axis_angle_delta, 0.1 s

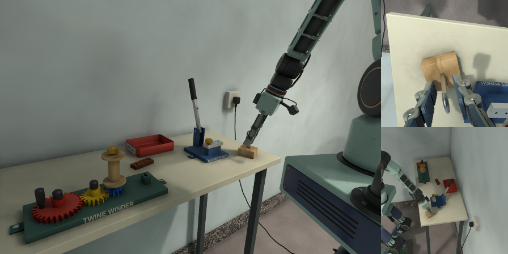R 435 52 64, 23 23 -94, -73 68 -1, 30. Camera -257 454 316, 93 -23 -27, -23 -97 5

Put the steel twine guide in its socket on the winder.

position: 0.0 0.0 0.0; rotation: -0.49 0.55 -0.68 0.7; gripper: 0.0
